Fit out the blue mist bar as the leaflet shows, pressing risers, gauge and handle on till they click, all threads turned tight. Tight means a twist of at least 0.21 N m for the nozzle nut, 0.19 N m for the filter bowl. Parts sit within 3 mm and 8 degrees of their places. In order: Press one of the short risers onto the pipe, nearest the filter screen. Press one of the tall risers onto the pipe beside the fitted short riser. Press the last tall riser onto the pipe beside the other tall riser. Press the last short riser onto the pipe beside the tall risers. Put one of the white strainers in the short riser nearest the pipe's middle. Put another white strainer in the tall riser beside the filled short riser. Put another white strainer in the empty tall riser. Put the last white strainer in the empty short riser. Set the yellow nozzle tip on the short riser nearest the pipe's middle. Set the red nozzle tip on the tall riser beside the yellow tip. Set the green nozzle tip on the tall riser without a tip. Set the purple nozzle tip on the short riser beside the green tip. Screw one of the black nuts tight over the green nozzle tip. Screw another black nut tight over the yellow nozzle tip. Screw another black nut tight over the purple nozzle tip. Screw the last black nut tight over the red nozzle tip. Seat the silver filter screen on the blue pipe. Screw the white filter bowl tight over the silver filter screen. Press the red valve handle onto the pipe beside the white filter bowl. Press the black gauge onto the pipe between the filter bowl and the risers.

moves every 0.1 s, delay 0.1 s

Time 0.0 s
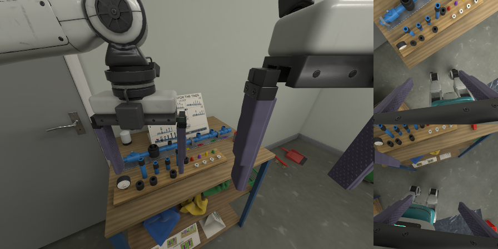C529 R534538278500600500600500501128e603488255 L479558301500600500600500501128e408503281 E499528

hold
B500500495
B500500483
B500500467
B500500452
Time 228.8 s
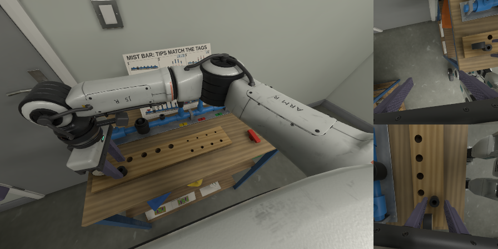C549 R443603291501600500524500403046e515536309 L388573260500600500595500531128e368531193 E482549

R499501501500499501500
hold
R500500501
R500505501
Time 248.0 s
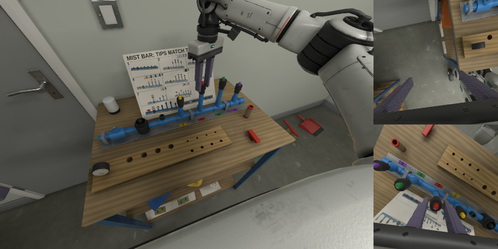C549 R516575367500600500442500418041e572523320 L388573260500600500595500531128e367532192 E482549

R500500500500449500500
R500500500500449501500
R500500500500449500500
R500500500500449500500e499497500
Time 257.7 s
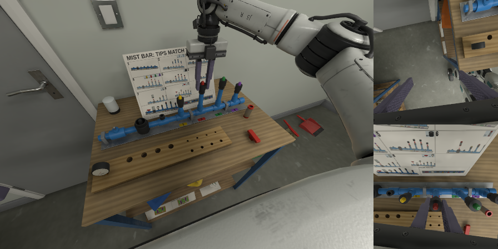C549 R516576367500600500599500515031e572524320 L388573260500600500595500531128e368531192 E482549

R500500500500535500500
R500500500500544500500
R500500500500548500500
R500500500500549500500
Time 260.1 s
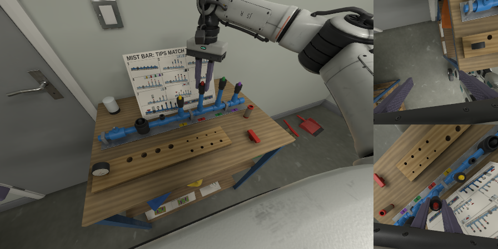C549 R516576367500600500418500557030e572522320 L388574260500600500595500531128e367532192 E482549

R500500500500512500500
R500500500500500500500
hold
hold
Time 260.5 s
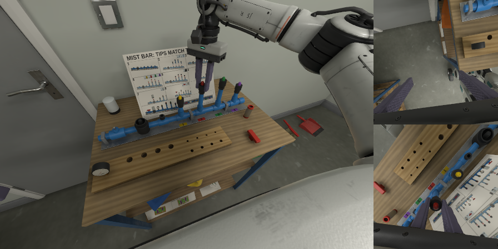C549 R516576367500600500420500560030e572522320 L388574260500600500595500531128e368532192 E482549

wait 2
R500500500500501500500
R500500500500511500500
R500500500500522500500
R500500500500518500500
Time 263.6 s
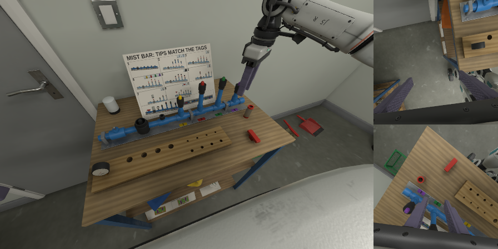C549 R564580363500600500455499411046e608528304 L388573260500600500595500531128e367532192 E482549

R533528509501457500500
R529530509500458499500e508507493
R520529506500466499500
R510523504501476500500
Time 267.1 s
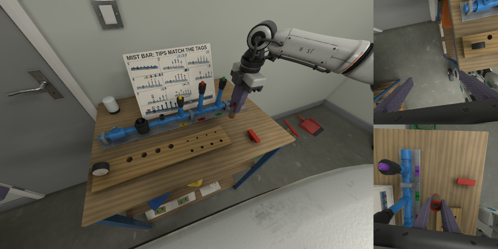C549 R543591350500600501524501403026e606530306 L388573260500600500595500531128e367531192 E482549

R449492483
R449493485
R448493486e465491518
R448494488
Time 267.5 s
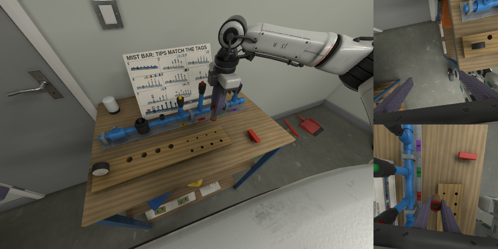C549 R520588343501600500524500403026e591527314 L388573260500600500595500531128e367531192 E482549

R448494490
R447494491
R447494493
R447495496
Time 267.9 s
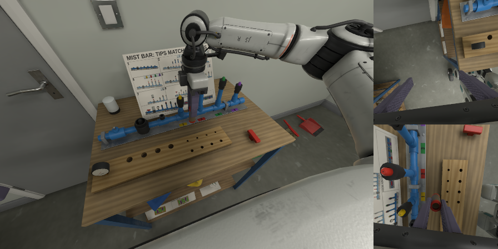C549 R499586340501600500524500403026e571525321 L388573260500600500595500531128e367531192 E482549

R446495498
R446495499
R446496501
R446497503
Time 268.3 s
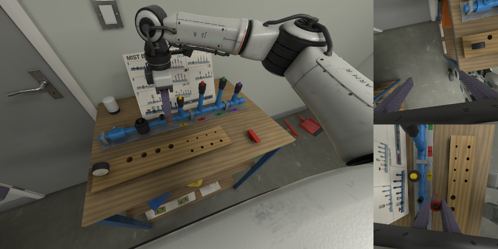C549 R472583339501600499524499403026e547524321 L388573260500600500595500531128e367531193 E482549

R446498505
R448500507
R458505506
R471508505
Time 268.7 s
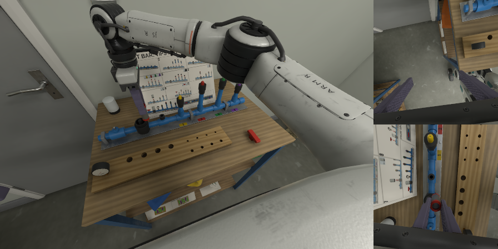C549 R453584341501600499524499403026e521524312 L388573260500600500595500531128e368531193 E482549

R486506505
hold
hold
hold
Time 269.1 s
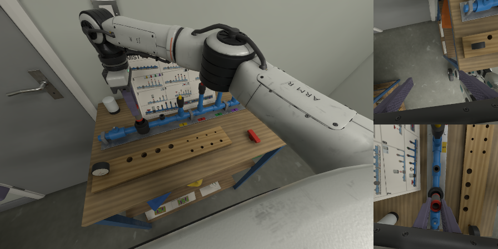C549 R449586342500600500524500403026e517525310 L388573260500600500595500531128e367531192 E482549

R500500500
R500502500
R499503500
R499504500
R500505500
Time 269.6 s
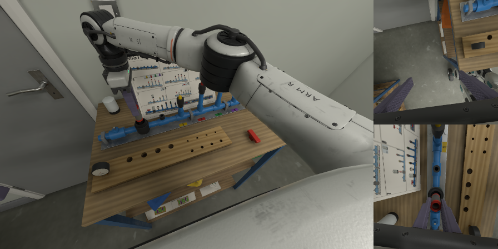C549 R449587342500600500524500403026e517526310 L388573260500600500595500531128e368531192 E482549

R500506500
R500506500
R500505500
R500505500
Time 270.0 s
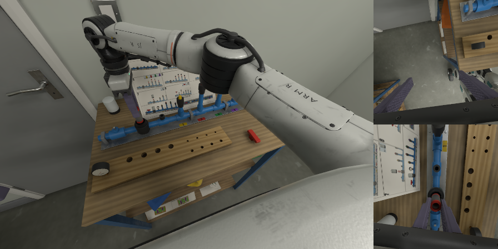C549 R449589342500600500524500403026e517527310 L388573260500600500595500531128e368532192 E482549

R500506500
R500506500
R500505500
R500505500
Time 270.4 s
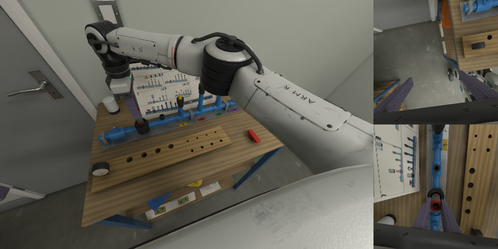C549 R449592342500600500524500403026e517529310 L388573260500600500595500531128e368531192 E482549

R500505500
R500505500
R500500500
hold
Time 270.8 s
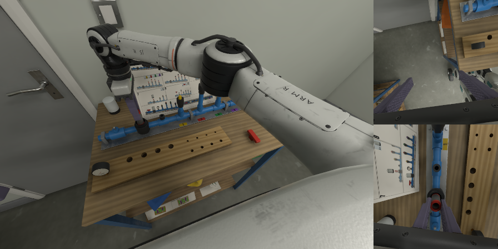C549 R449592342500600501524501403026e517529311 L388573260500600500595500531128e367532193 E482549

hold
hold
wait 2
R500500500500500500519
hold
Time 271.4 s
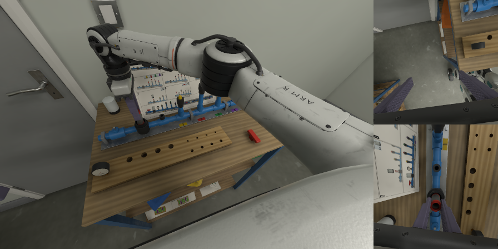C549 R449592342500600500524500403026e517529311 L388573260500600500595500531128e367532192 E482549

hold
hold
hold
R500493500
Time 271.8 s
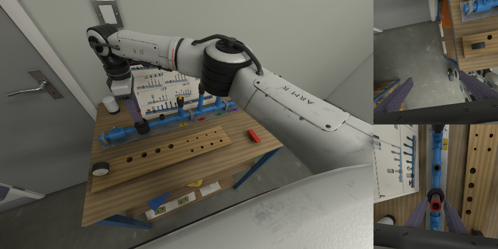C549 R449592342500600500524500403045e517529311 L388573260500600500595500531128e367531192 E482549

R500484500
R504479499
R509479499
R522482497
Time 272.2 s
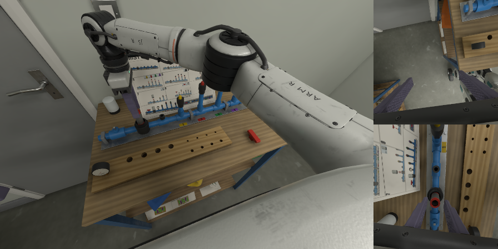C549 R452583341500600501524501403045e520525311 L388573260500600500595500531128e368531192 E482549

R537485493
R547487492
R551490491
R552492490
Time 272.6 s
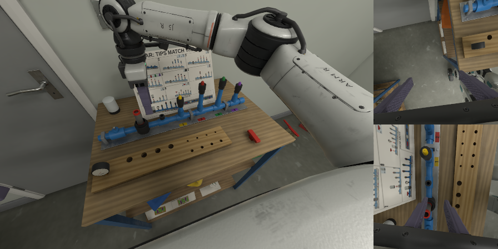C549 R470578338499600501524502403045e542521319 L388573260500600500595500531128e367532192 E482549

R552493490
R552494491
R552495491
R553495491
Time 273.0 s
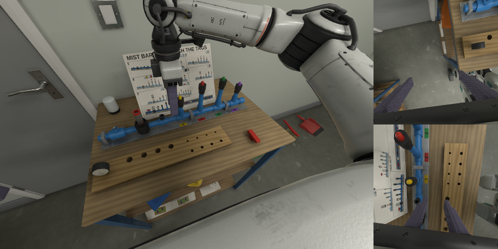C549 R496575334499600501524502403045e566521320 L388573260500600500595500531128e367532192 E482549

R553494490
R552494490
R552495491
R552495491
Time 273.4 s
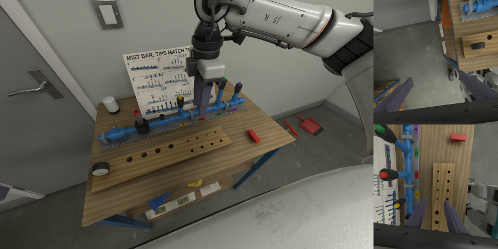C549 R519573329499600501524501403045e588522315 L388573260500600500595500531128e368532192 E482549

R552495491e544502477
R553495490
R553495490
R552495491
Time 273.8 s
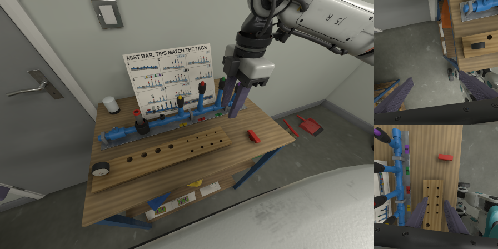C549 R539571326499600501524501403045e608525303 L388573260500600500595500531128e367532192 E482549

R552496491
R552498491
R552499491
R543504493
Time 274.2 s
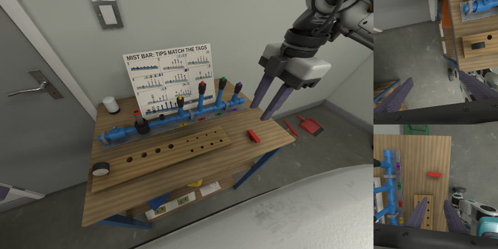C549 R565570321499600501524501403045e623530286 L388573260500600500595500531128e367532192 E482549

R531510495
R517509497
hold
hold
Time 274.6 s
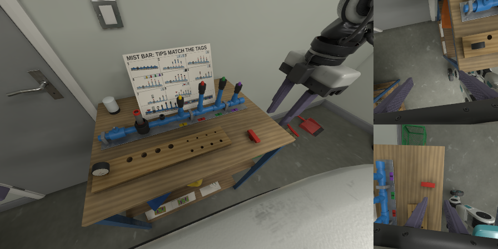C549 R571573320500600500524501403045e628533279 L388573260500600500595500531128e367532192 E482549

hold
hold
B500500499
B500500492
B500500480
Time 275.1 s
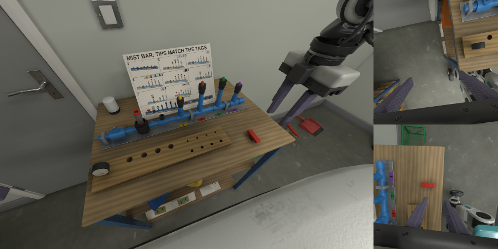C549 R571573320500600500524500403045e628533279 L388573260500600500595500531128e368532192 E482549

R501500500 B500500468
L501500501 B500500457
R501500500 B500500447
B500500439
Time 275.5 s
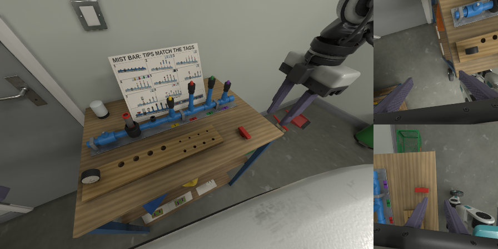C549 R571572320500600500524500403045e628533279 L388574260500600500595500531128e368531193 E482549

R501501499500501500500 B500500432
B500500428
L500499501 B500500426
B500500426
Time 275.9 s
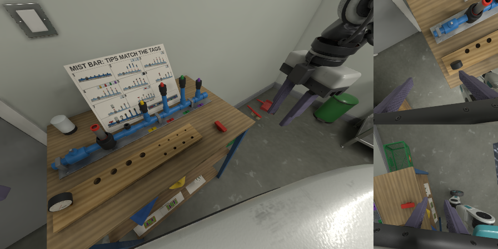C549 R572573320500600501523501403045e628533278 L388573260500600500595500531128e367531193 E482549

L500500500 B500500428
B500500432
B500500437
B500500445
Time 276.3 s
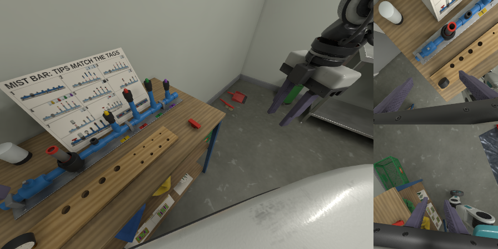C549 R571573320500600501523501403045e628533278 L388573260500600500595500531128e367531193 E482549

B500500455
R499499500 B500500465
L500500499 B500500477
R499500501 B500500489
